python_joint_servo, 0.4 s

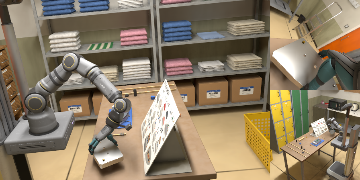R joints -7 46 -37 92 2 77 126, 378 -192 65, -4 10 -99, -92 -40 0, 81, tips 12 -16 100, 18 100 97, 3 99 99. Torso joints 576. Base. Camera 539 -1214 728, 0 93 -36, 100 -3 -9
arm.servo_j([-0.122, 0.807, -0.643, 1.611, 0.028, 1.350, 2.206])
arm.gripper.move(0.081)
arm.move_thumb(0.012, -0.016, 0.100)
arm.move_index(0.018, 0.100, 0.097)
arm.move_middle(0.003, 0.099, 0.099)
torso.move(0.576)
base.move(0.000, 0.000, 0.000)

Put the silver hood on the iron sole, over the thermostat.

arm.servo_j([-0.311, 0.652, -0.658, 1.803, -0.167, 1.181, 2.118])
arm.gripper.move(0.080)
arm.move_thumb(0.012, 0.004, 0.105)
arm.move_index(0.017, 0.088, 0.101)
arm.move_middle(0.003, 0.089, 0.101)
